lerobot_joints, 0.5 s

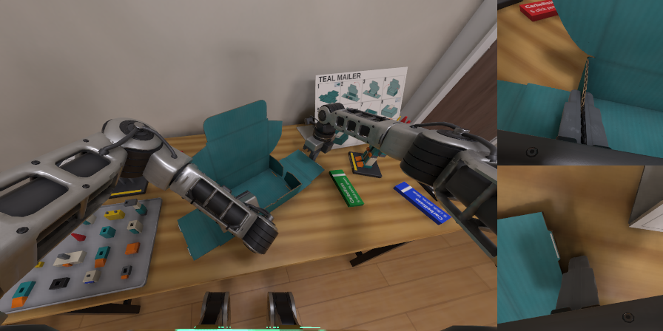R joints 72 24 -87 42 83 -75 -16, 587 -256 777, 0 0 -100, 57 -82 0, 0. L joints 77 0 -126 106 37 -114 152, 391 79 813, 72 48 -51, 56 -83 1, 2. Torso joints 391. Base. Head 0 48. Camera 118 0 1263, 67 0 -74, 0 -100 0
{"right_j1.pos": 72.4, "right_j2.pos": 24.3, "right_j3.pos": -87.1, "right_j4.pos": 42.1, "right_j5.pos": 82.6, "right_j6.pos": -74.9, "right_j7.pos": -16.3, "right_grip.pos": 0, "left_j1.pos": 76.8, "left_j2.pos": 0.3, "left_j3.pos": -125.7, "left_j4.pos": 106.1, "left_j5.pos": 36.8, "left_j6.pos": -114.3, "left_j7.pos": 152.3, "left_grip.pos": 2, "t1.pos": 391.3, "forward.pos": 0.0, "left.pos": 0.0, "turn_left.pos": 0.0, "pan.pos": 0.1, "tilt.pos": 48.0}

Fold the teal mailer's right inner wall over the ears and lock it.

{"right_j1.pos": 75.8, "right_j2.pos": 28.5, "right_j3.pos": -89.3, "right_j4.pos": 53.2, "right_j5.pos": 83.7, "right_j6.pos": -77.4, "right_j7.pos": -9.5, "right_grip.pos": 0, "left_j1.pos": 76.0, "left_j2.pos": -0.6, "left_j3.pos": -126.8, "left_j4.pos": 104.8, "left_j5.pos": 36.5, "left_j6.pos": -115.0, "left_j7.pos": 152.6, "left_grip.pos": 0, "t1.pos": 391.2, "forward.pos": 0.1, "left.pos": 0.0, "turn_left.pos": 0.0, "pan.pos": 0.1, "tilt.pos": 48.0}
